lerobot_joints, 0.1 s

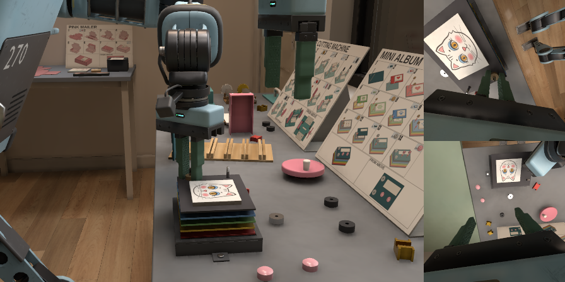R joints 133 42 -102 96 -78 88 41, 527 -226 252, 0 0 -100, -20 98 0, 87. L joints 109 -3 -101 90 -97 80 145, 397 -98 79, 1 0 -100, -77 64 -1, 17. Torso joints 417. Base. Camera 374 -842 348, 8 96 -27, 100 -8 0
{"right_j1.pos": 132.8, "right_j2.pos": 42.1, "right_j3.pos": -101.9, "right_j4.pos": 96.4, "right_j5.pos": -77.5, "right_j6.pos": 88.2, "right_j7.pos": 41.4, "right_grip.pos": 79, "left_j1.pos": 109.0, "left_j2.pos": -3.0, "left_j3.pos": -100.8, "left_j4.pos": 90.1, "left_j5.pos": -97.1, "left_j6.pos": 79.6, "left_j7.pos": 144.5, "left_grip.pos": 15, "t1.pos": 416.5, "forward.pos": 0.0, "left.pos": 0.0, "turn_left.pos": 0.0}

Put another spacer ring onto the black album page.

{"right_j1.pos": 132.8, "right_j2.pos": 42.1, "right_j3.pos": -101.9, "right_j4.pos": 96.4, "right_j5.pos": -77.5, "right_j6.pos": 88.2, "right_j7.pos": 41.4, "right_grip.pos": 43, "left_j1.pos": 109.0, "left_j2.pos": -3.0, "left_j3.pos": -100.8, "left_j4.pos": 90.1, "left_j5.pos": -97.1, "left_j6.pos": 79.6, "left_j7.pos": 145.1, "left_grip.pos": 31, "t1.pos": 416.5, "forward.pos": 0.0, "left.pos": 0.1, "turn_left.pos": 0.0}
